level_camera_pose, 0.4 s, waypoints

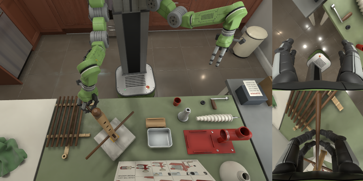R -272 695 301, -26 92 -29, 60 39 70, 7, tips 19 -10 147, 18 13 147, -18 11 147, -18 -12 147. L 485 644 607, 14 98 -14, -63 -2 -78, 126, tips 18 74 147, 18 -74 147, -18 -74 147, -18 74 147. Base. Camera 854, -2 86 50, 100 2 0
R432674325474592471560539570007t500500500i500500500m500500500r500500500 L621661402514598486437498422126t500500500i500500500m500500500r500500500 B500500500

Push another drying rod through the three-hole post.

R444674314474592471560539570000t500509497i500489496m500489495r500509497
